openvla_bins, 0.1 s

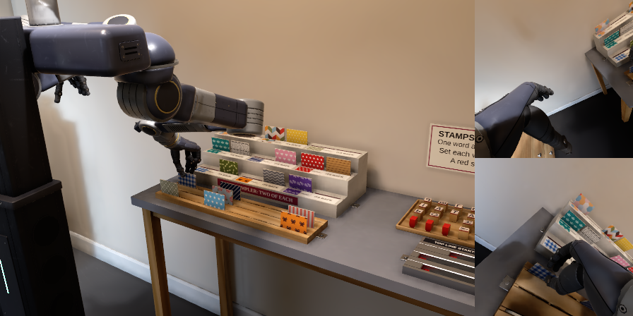R -165 43 1467, 9 92 38, 59 -35 72, 14, tips 15 32 124, 24 61 125, 6 61 125, -10 40 66, -22 39 59. L -524 -199 1448, 5 94 33, -48 31 -82, 96, tips 15 12 123, 21 -106 124, 4 -106 125, -13 -107 122, -28 -104 102. Base. Camera 589, -5 -94 -33

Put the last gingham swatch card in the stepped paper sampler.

128 130 129 128 128 128 37 128 128 128 128 128 128 128 128 128 128 128 128 128 128 128 128 128 128 128 128 128 255 128 128 128 128 128 128 128 128 128 128 128 128 128 128 128 128 128 128
